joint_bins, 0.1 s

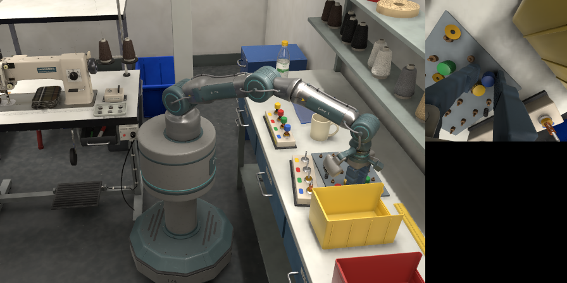R joints 28 60 43 0 77 -159, 689 -354 31, -1 0 -100, -75 -66 1, 32. Torso joints 14. Camera 357 -1580 1025, -10 82 -56, 99 12 0

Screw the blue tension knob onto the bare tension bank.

128 128 128 128 128 128 91 128
